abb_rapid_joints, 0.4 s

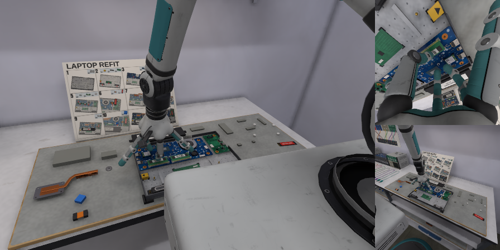R joints -20 46 110 -6 16 21, 550 167 58, 14 1 -99, 99 8 14, 31, tips 0 -27 150, 113 -37 129, 13 18 147, -13 18 147, -111 -36 131. Torso joints 778. Base. Camera -3 248 501, 81 -27 -52, -29 -96 5
MoveAbsJ [-19.6,46.0,109.8,-6.3,16.5,20.7], vmax, fine, tool0;
g_MoveTo 31.3;
Set_thumb [0.0,-27.2,149.6];
Set_index [112.9,-36.7,129.1];
Set_middle [12.5,17.7,147.0];
Set_ring [-13.2,17.7,146.8];
Set_little [-111.4,-36.3,130.5];
Set_torso [777.8];
Set_base [0.0,0.0,0.0];

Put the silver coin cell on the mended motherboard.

MoveAbsJ [-19.7,43.8,110.9,-6.0,17.5,20.5], vmax, fine, tool0;
g_MoveTo 27.8;
Set_thumb [0.0,-21.7,147.2];
Set_index [112.9,-36.7,128.9];
Set_middle [13.1,17.6,146.5];
Set_ring [-12.9,17.6,146.3];
Set_little [-112.9,-36.9,129.5];
Set_base [-0.2,-0.2,0.0];
